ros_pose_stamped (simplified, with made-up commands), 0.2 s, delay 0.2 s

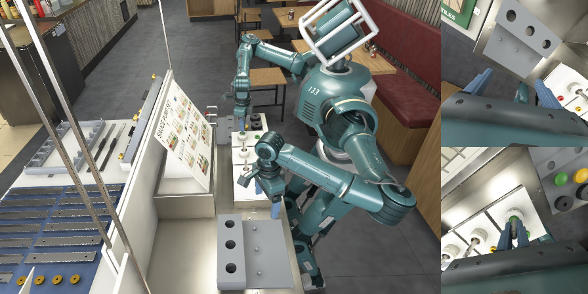R 367 -78 191, 0 0 -100, -30 -96 0, 11. L 323 411 251, 0 1 -100, 35 -94 0, 90. Base. Camera 418 992 913, 4 -79 -61, -100 0 -6
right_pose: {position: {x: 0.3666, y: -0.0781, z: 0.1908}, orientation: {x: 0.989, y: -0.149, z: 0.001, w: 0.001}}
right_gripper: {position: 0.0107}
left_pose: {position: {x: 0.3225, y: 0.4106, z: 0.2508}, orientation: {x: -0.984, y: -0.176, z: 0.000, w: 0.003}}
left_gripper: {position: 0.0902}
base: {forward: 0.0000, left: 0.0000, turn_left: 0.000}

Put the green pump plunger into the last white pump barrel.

right_pose: {position: {x: 0.3665, y: -0.0786, z: 0.1728}, orientation: {x: 0.989, y: -0.149, z: 0.001, w: 0.001}}
right_gripper: {position: 0.0000}
left_pose: {position: {x: 0.3229, y: 0.4106, z: 0.2505}, orientation: {x: -0.984, y: -0.177, z: 0.000, w: 0.003}}
base: {forward: 0.0001, left: 0.0000, turn_left: 0.000}
